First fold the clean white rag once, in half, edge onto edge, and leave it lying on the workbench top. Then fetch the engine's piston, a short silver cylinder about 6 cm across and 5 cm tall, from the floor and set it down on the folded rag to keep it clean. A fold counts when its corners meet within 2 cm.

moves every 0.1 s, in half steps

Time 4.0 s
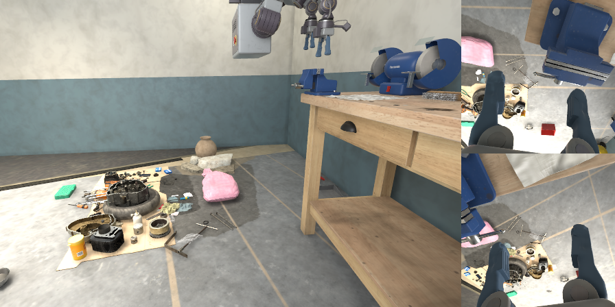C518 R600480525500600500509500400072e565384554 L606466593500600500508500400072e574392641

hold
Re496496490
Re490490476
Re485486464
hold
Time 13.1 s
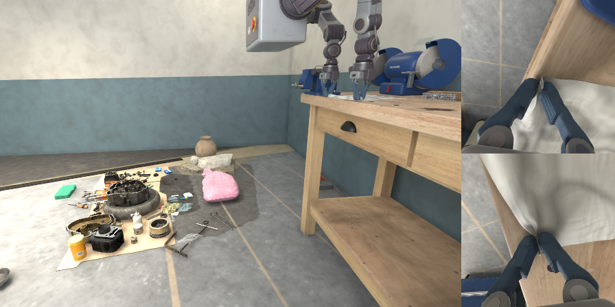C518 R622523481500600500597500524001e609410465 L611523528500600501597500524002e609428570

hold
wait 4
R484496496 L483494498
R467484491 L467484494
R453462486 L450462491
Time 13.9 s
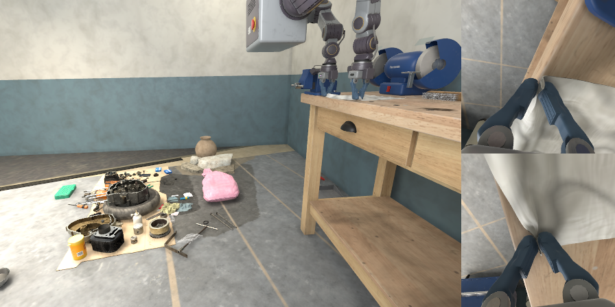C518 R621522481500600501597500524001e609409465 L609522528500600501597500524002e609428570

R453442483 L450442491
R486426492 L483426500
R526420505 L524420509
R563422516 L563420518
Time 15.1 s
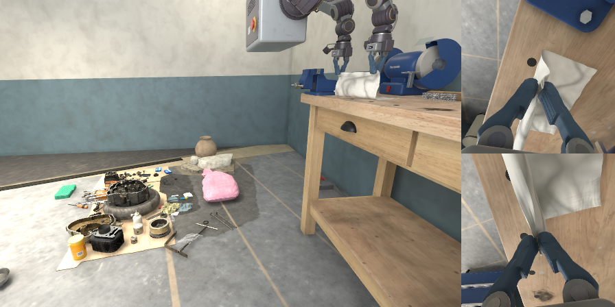C518 R635499484500600500597500524001e601397460 L623499532500600501597500524002e602413575

hold
L500500500
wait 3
R514512503 L517510502
R533524506500502500500 L536522506500502500500
R558542511499504499500 L561540511499504501500
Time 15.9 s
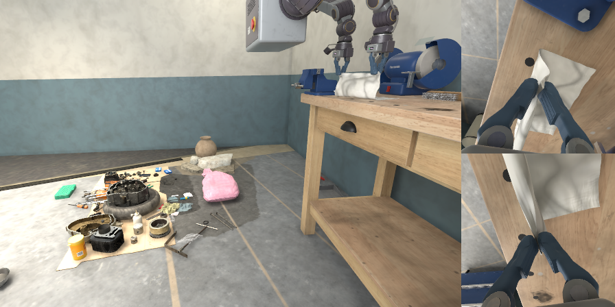C518 R637501484500600500597500524001e602399461 L625501532500600501597500524002e603414574

R575556514499506499500 L582554515497506500500
R584570516 L594568518
R584578516499504499500 L595576519
R572576514 L581576517500504497500
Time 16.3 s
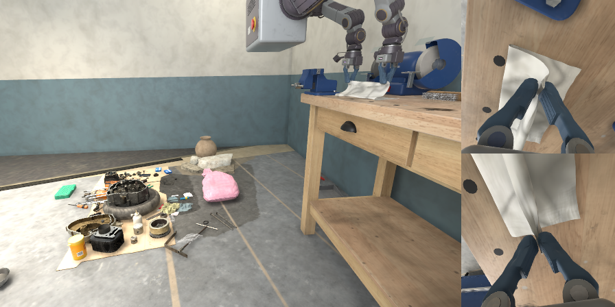C518 R649510486500600500598501521001e610411465 L638510535499600500598502522002e607421570

R555570511 L564570514
R538556506 L543556510500502497500
R526542505 L530542506
L516526504
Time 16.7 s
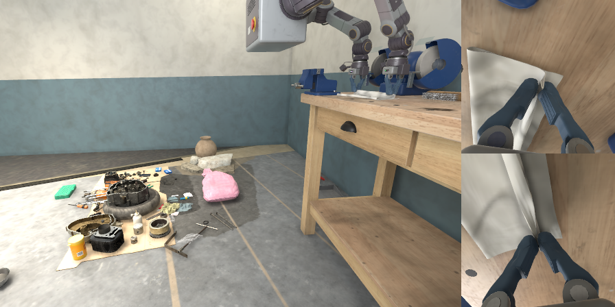C518 R657520487500600499598500521001e615422467 L647519537499600500598501521002e610429566

hold
hold
R500502500
hold
hold
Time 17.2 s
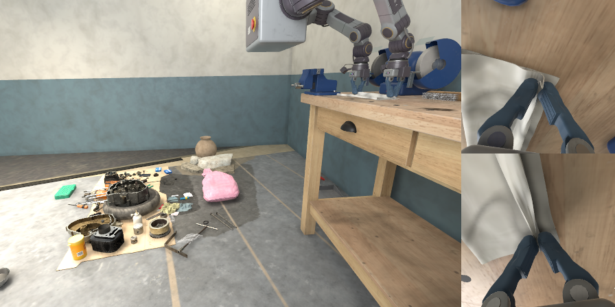C518 R657521488500600499598500521001e615424467 L648521537500600499598500521002e611430565

hold
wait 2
R500500500500500500519 L500500500500500500518
hold
hold
